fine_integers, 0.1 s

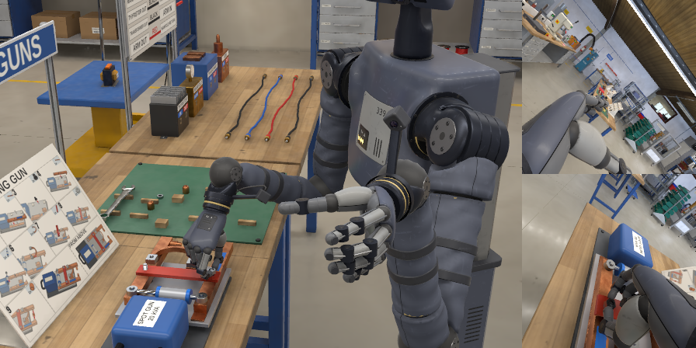R 423 -129 58, 0 0 -100, 71 71 0, 5, tips 17 33 106, 18 61 108, 6 45 62, -10 43 56, -22 42 51. L 461 490 501, 100 8 4, 8 -99 -11, 96, tips 15 12 123, 21 -106 124, 4 -106 125, -13 -107 122, -28 -104 102. Base. Camera 737 1124 872, -30 -86 -41, -94 33 -1
42332,-12862,5766,12021,29012,-43,532,1657,3266,10598,1847,6054,10770,639,4541,6243,-995,4326,5578,-2194,4225,5054,46144,48986,50051,-20949,331,-21621,9600,1503,1195,12310,2111,-10565,12424,397,-10618,12530,-1256,-10691,12154,-2816,-10437,10222,0,0,0

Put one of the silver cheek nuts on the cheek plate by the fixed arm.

42255,-13006,5655,17163,26298,-28,0,1717,3741,10333,2000,5125,10293,642,4544,6235,-1026,4265,5607,-2158,4227,5044,46180,48876,50084,-20946,345,-21617,9600,1501,1195,12310,2112,-10563,12425,397,-10616,12531,-1257,-10692,12153,-2816,-10436,10223,3,-8,1
